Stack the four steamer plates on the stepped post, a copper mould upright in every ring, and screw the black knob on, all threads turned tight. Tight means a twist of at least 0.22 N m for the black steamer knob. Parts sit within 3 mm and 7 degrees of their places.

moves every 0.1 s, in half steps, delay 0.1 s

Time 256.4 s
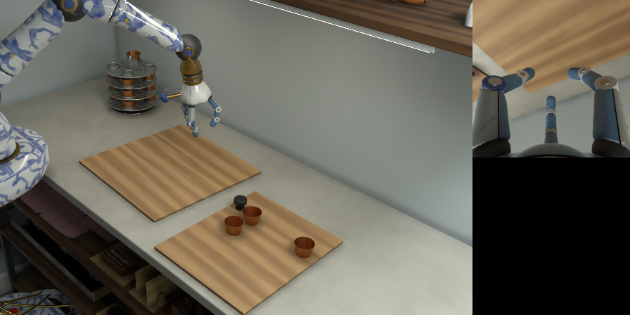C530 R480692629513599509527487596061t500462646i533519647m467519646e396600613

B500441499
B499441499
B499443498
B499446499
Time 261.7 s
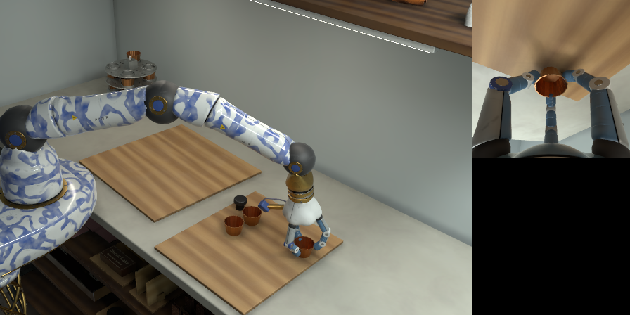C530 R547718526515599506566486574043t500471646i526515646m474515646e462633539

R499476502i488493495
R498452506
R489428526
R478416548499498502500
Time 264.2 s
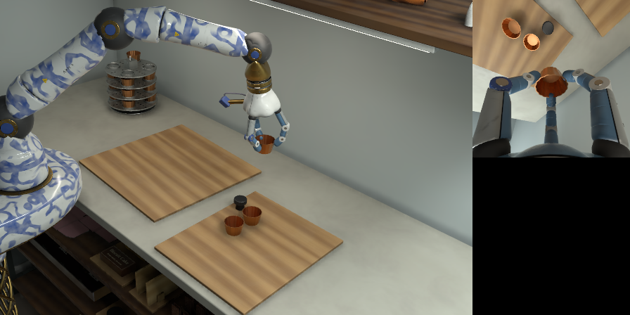C530 R520670570515599506563485576042t500472646i525515646m474515646e432601569

B500558500
B500560500
B501561500
B501560500
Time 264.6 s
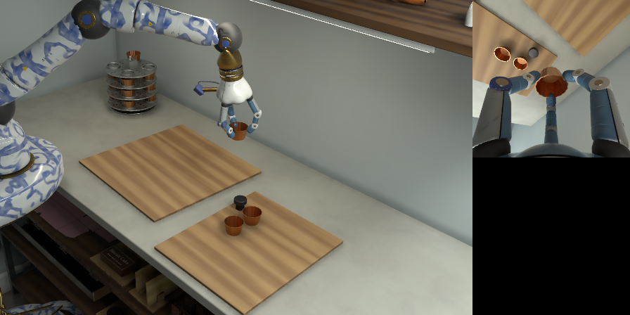C530 R503670587515599506563485576042t500472646i525515646m474515646e415601586

B501557500
B500554499
B500549499
B500543500
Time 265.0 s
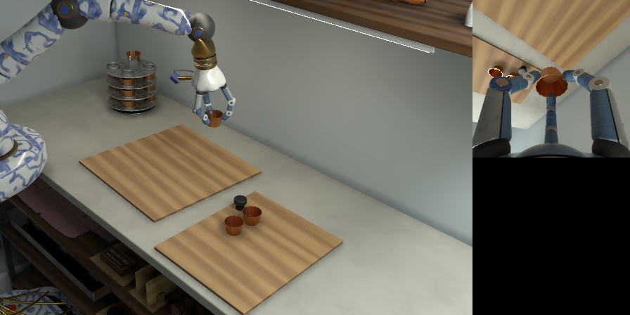C530 R489670603515599506563485576042t500472646i525515646m474515646e399601603

B501537500
B501530500
B500522500
Ri488494496m513494495 B500513500
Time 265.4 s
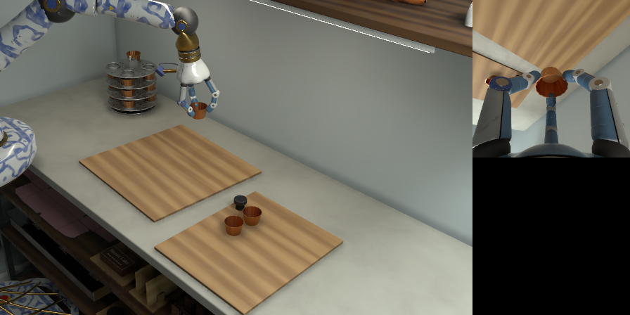C530 R478670614515599506564485576042t500472646i525515646m474515646e388601615

hold
hold
hold
hold
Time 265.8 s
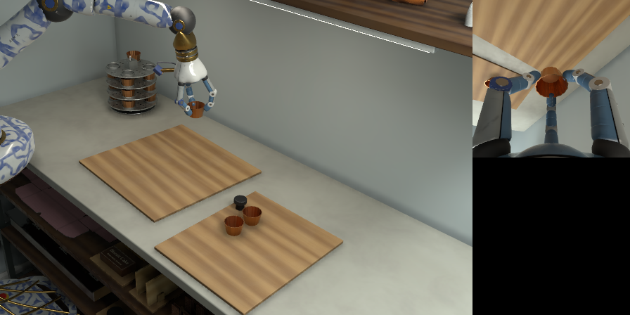C530 R476670616515599506564485576042t500472646i526515646m475515646e386601617

hold
hold
R490492515
R480486532
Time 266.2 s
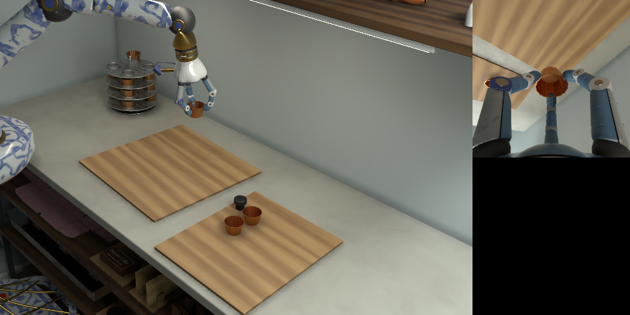C530 R476670616515599506564485576042t500472646i526515646m475515646e386601617

R461490558
R450498577
R441502590
R440504592
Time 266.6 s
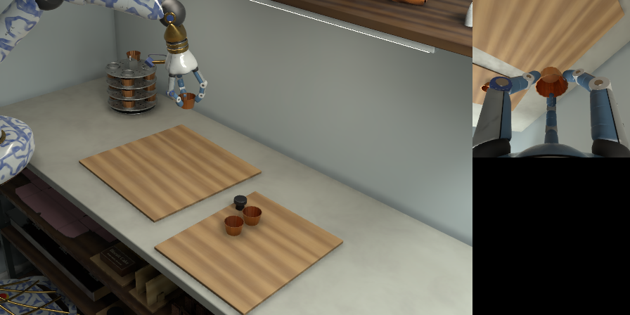C530 R467669629516599506564485576042t500472646i526515646m475515646e379595622

R440504592
R441504593499502502500
R440502592
R441504593
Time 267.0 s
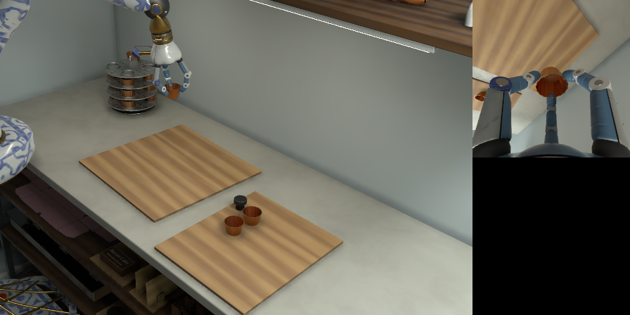C530 R455670649515599506564486575042t500472646i526515646m475515646e369589630

R441504593
R444504593
R451504597
R461504600
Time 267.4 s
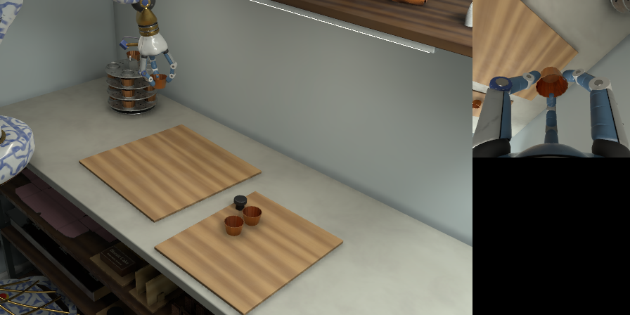C530 R443671669515599505564486575042t500472646i526515646m475515646e361587636

R470504604
R474504606
R474504609
R475504608501502498500
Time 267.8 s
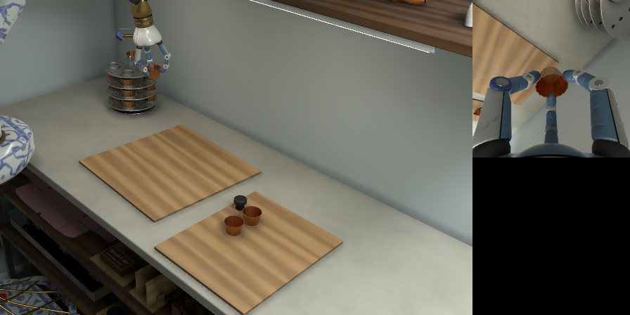C530 R437671690514599505565487575042t500472646i526515646m475515646e360591645

R475504608e498542558
R475504608e501548557
R476504610e507558556
R477504609e512568555
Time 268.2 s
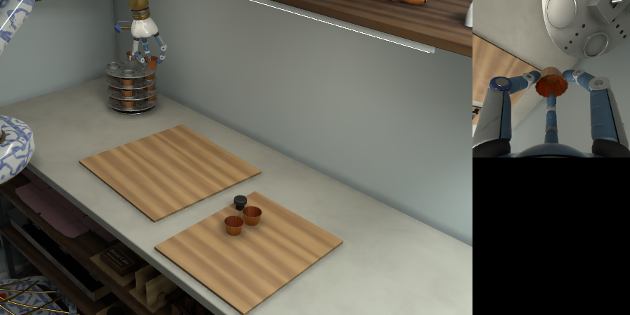C530 R432672713515599505565486575042t500472646i526515646m475515646e360599656

R478508600502500501500e516578553
R479514593e521590549
R488526558e515566530
R496532527
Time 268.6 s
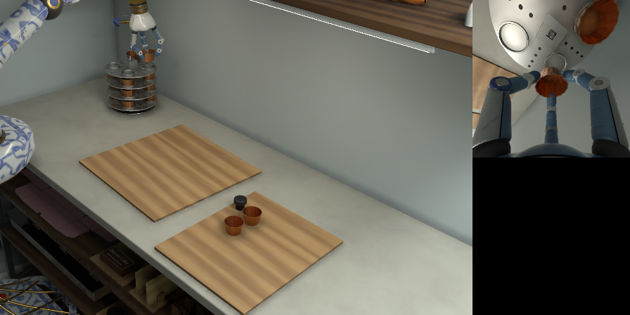C530 R427674733514599505565487575042t500472646i526515646m475515646e364616668

R500520507
hold
R500500500
hold
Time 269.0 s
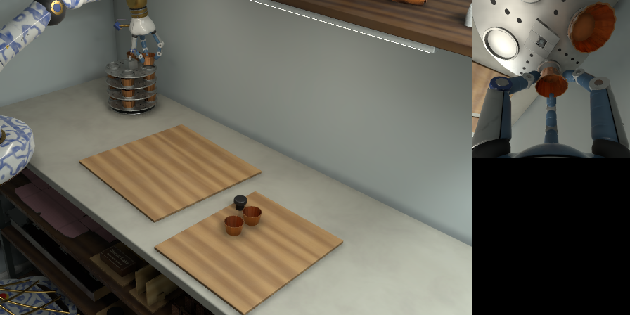C530 R427678735514599505565486574042t500472646i526515646m475515646e365621670

R500500497
R501510498
R501518498
R501522498
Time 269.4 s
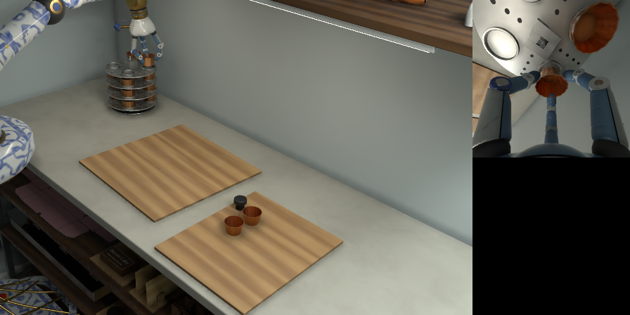C530 R427679734514599506565486574042t500472646i526515646m475515646e364620670

R498518499
R500510500
hold
hold
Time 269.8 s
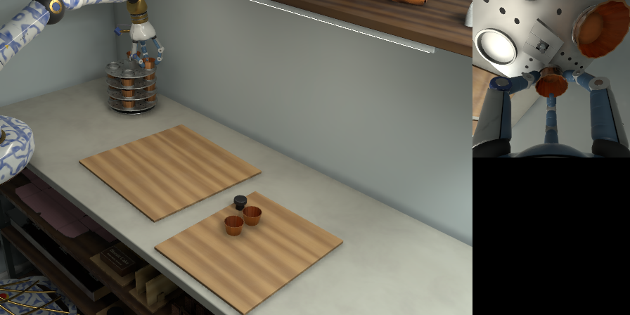C530 R427683734514599506565486574042t500472646i526515646m475515646e364620670

hold
Rt500504499i493497498m506496498
Rt500499500i499500500m501500500
Ri501500500m499500500
Rt500499500i501501500m499501500
Rt500498500i502501500m499501500
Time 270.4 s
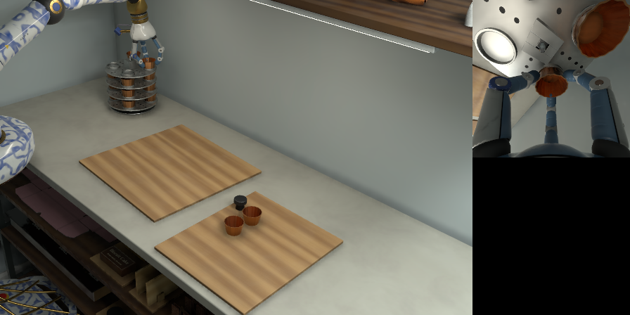C530 R427683734514599506565486574046t500470646i527516646m473516646e364620670

Rt500497500i502501500m498501500
Rt500493500i505503500m494503500
Ri505503500m495503500
Rt500495500
Rm498501500
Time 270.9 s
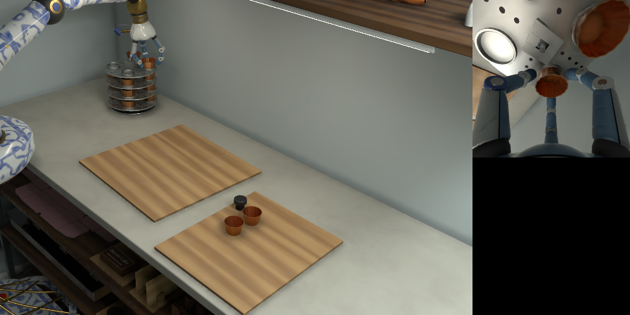C530 R427683734514599506565486574054t500465646i531517646m469518646e364620670

R498488499
R498464499
R503448478502506501500
R510452441502514501500
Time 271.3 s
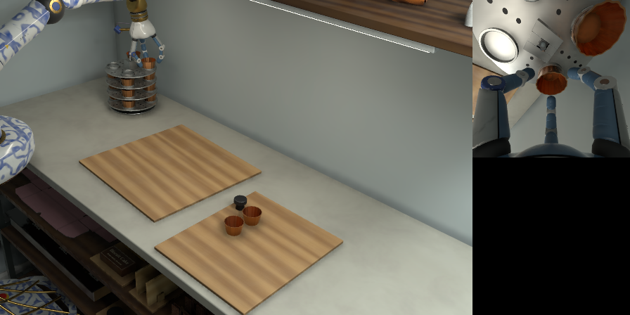C530 R427680734514599506565486574061t500462646i533519647m467519646e364620670

R516470408502522501500
R522488393502526501500
R531506390503528502500
R539516390504528501500
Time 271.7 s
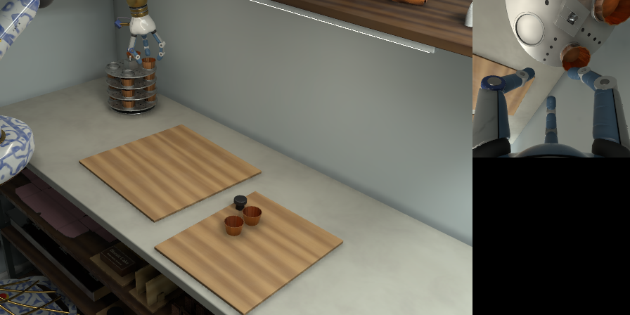C530 R430673718515599506575485565061t500462646i533519647m467519646e360604661

R543522394502528501500
R548526394502528501500
R550528398502526501500
R550528398503526500500
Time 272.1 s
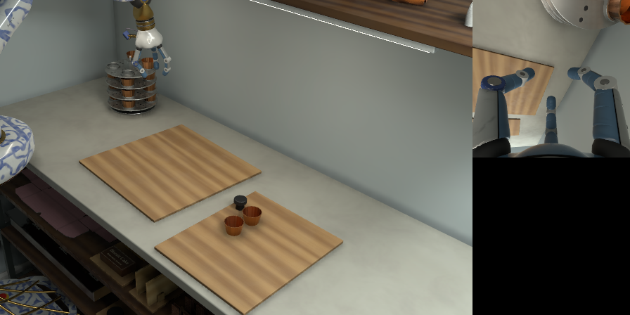C530 R439678696515599505587484548061t500462646i533519647m467519646e361597652

R551530397503528500500
R551530397503528502500
R549530400503528502500
R550528398503528500500
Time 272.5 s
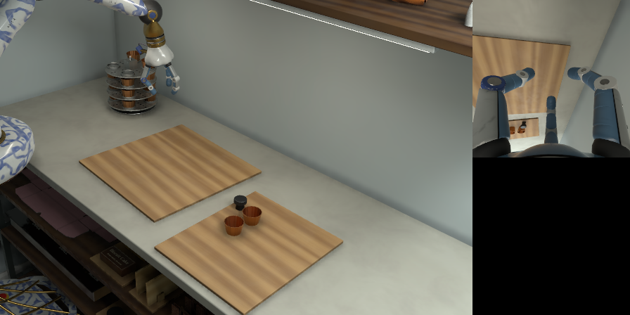C530 R449684675515599505594484529061t500462646i533519647m467519646e367596646

R549528400503526500500
R548528404503524500500
R542524417503522500500
R528518439502516501500
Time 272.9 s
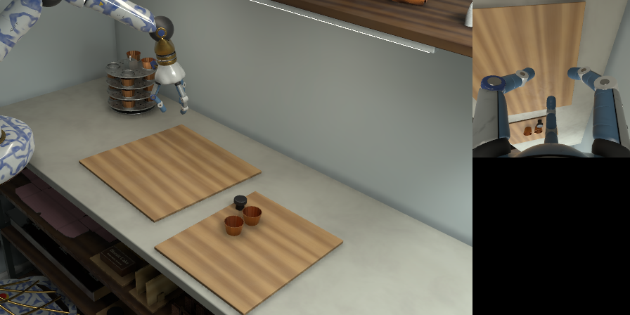C530 R459690654515599505598484511061t500462646i533519647m467519646e375599639

R515510464500510500500
R508506486
hold
hold
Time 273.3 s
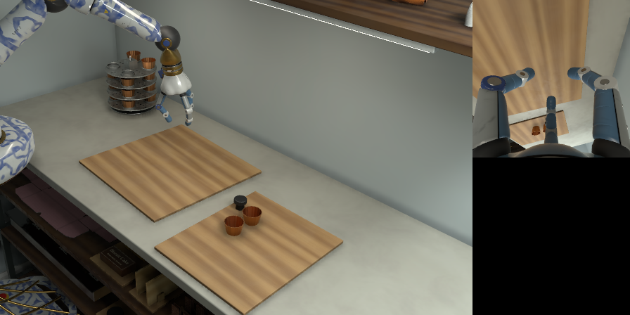C530 R464693645515599504599485502061t500462646i533519647m467519646e379601636

hold
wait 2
R499498502
hold
hold
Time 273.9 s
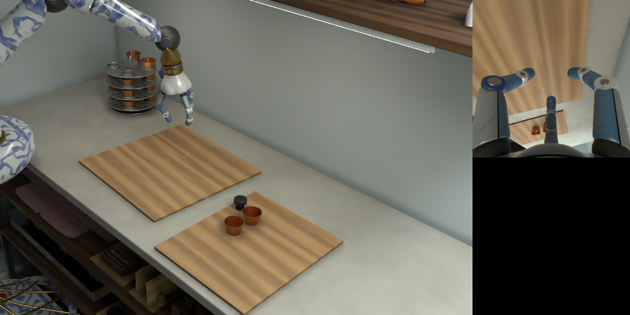C530 R464693645516599504599484503061t500462646i533519647m467519646e379601636

hold
B500498500
B500490500
B500478501
B499466501
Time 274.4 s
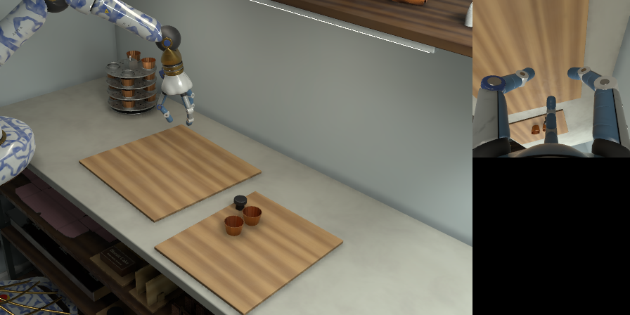C530 R465692644516599504599484503061t500462646i533519647m467519646e380601635

B499458501
B499453501
B500450501
B499451501
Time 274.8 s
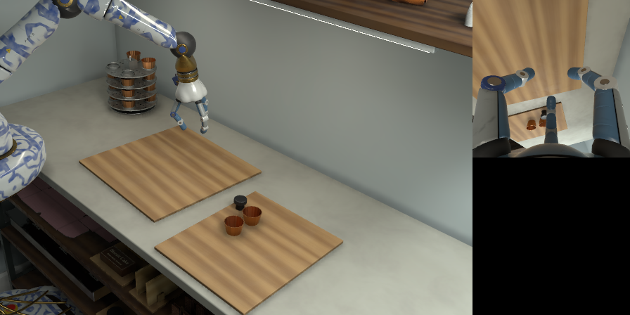C530 R478693631516599504599484503061t500462646i533519647m467519646e391601623

B499455501
B499462501
B500472501
B500483500
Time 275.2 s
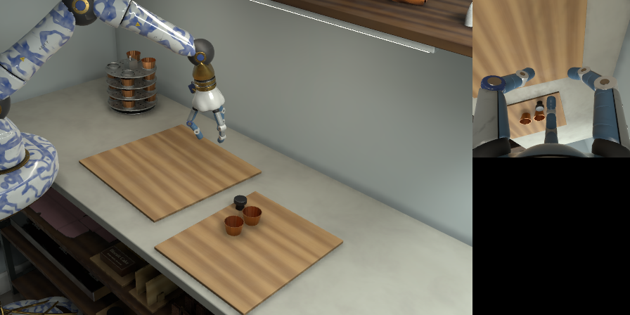C530 R490693618515599504599484503061t500462646i533519647m467519646e403601610

hold
hold
hold
hold
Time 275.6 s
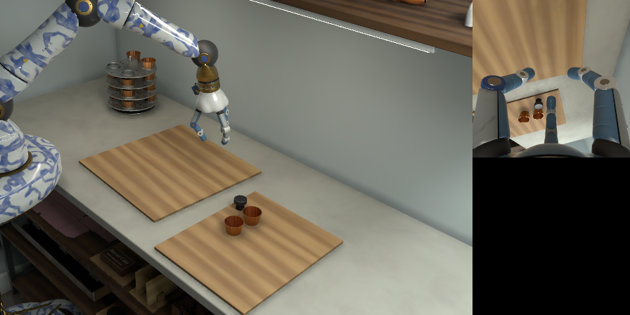C530 R491693617516599504599484503061t500462646i533519647m467519646e406601607

R508498481500504500500
R515496462500506500500
R528506434502510501500
R538520412503516500500
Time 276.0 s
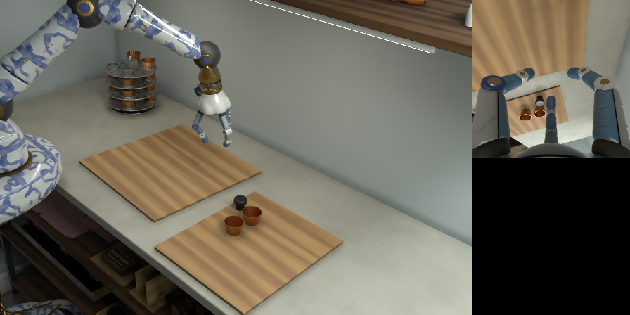C530 R493692613516599503599484501061t500462646i533519647m467519646e408601606

R542530400503518500500
R543530395503518500500
R542528397503518500500
R545530397503518500500
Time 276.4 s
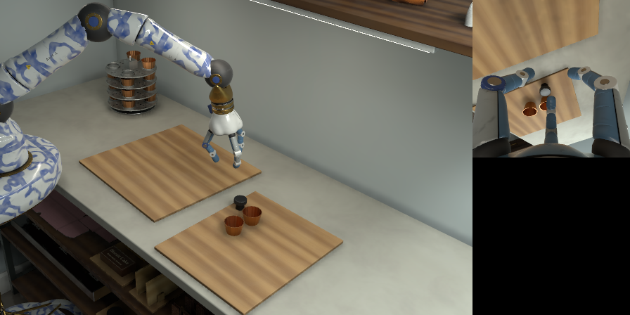C530 R502698591515599504598485487061t500462646i533519647m467519646e416607597

R543530398503518500500
R543530398503518500500
R541528401503518500500
R538528409501516498500
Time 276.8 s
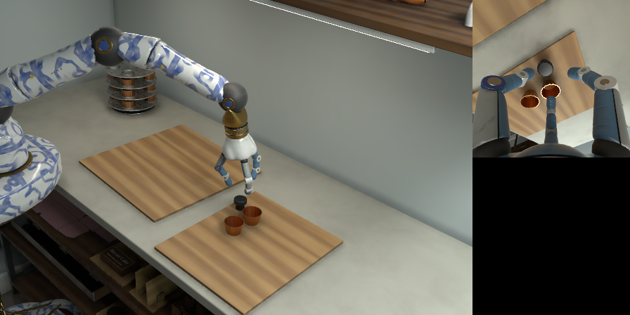C530 R511704569515599504596486474061t500462646i533519647m467519646e425618585

R528528434501512498500
R518524461
R508514486
hold
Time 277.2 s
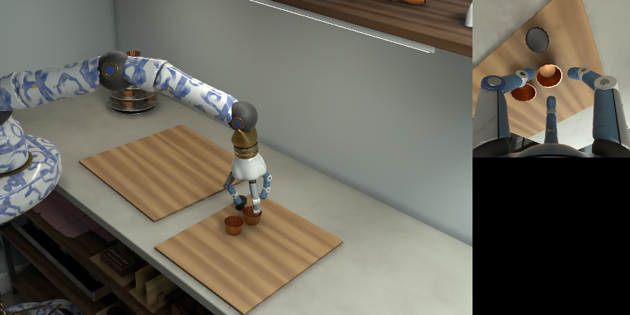C530 R516710557515599504594487468061t500462646i533519647m467519646e430630575

hold
R500500500
R500500500
R500500500500502500500
R500508500
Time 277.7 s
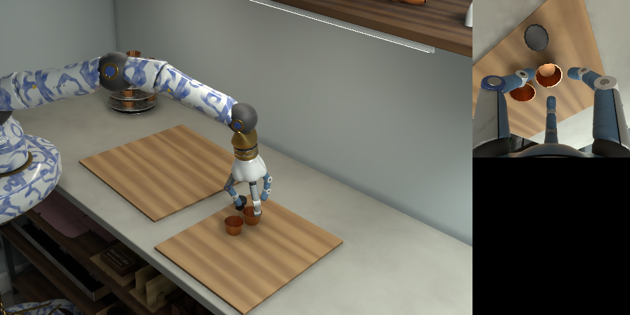C530 R516710557516599504594486468061t500462646i533519647m467519646e430630575

R500524500
R498536499
R497536500
R499526502
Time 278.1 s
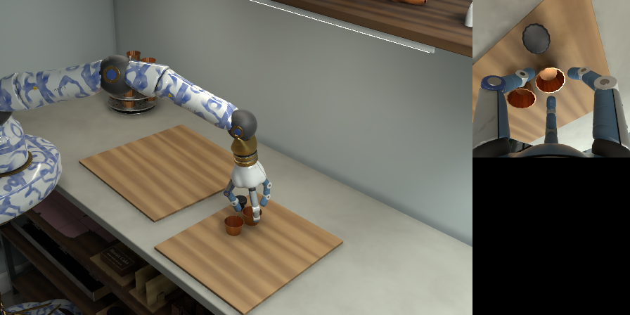C530 R516714557516599503593486467061t500462646i533519647m467519646e431632574

hold
hold
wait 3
R501500498
hold
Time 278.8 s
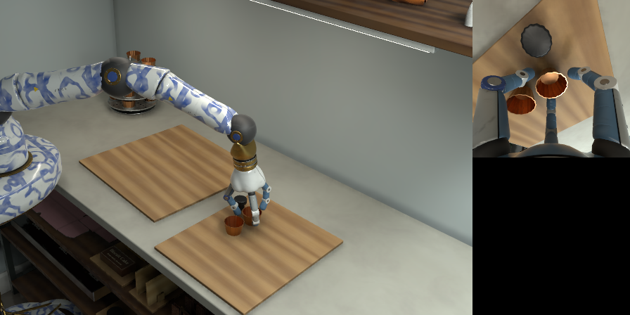C530 R516718557516599503593486467061t500462646i533519647m467519646e431633575

hold
hold
Rt500502500i498499500m502499500
Rt500507500i493496500m507496500
Rt500511500i490494500m510494500
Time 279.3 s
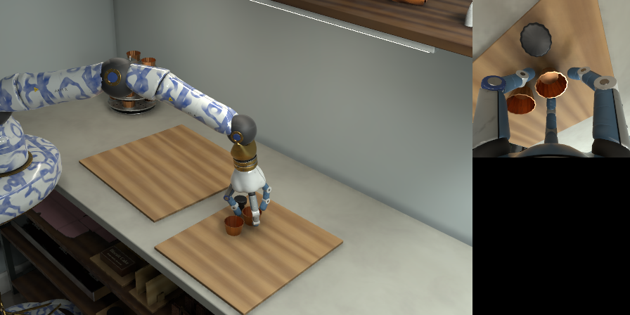C530 R516718557516599503593486467059t500463646i533519647m468519646e431634574

Rt500511500i490494500m510494500
Rt500502500i499499500m501499500
Rt500502499i494497497m504497498
Rt500507497i489493495m510494496
